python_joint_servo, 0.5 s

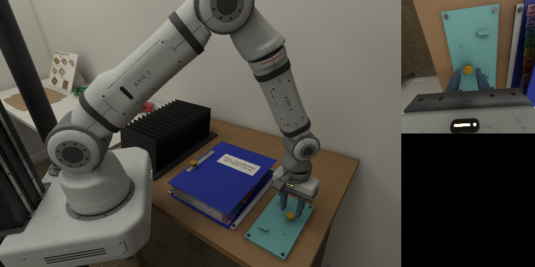R joints 2 48 109 -1 24 -42, 561 -16 39, -1 0 -100, -66 75 0, 35. Torso joints 583. Base. Camera 275 -510 609, 8 87 -49, 99 -14 -8
arm.servo_j([0.030, 0.831, 1.899, -0.009, 0.421, -0.740])
arm.gripper.move(0.035)
torso.move(0.583)
base.move(0.000, 0.000, 0.000)

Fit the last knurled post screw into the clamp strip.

arm.servo_j([0.029, 0.873, 1.889, -0.010, 0.389, -0.737])
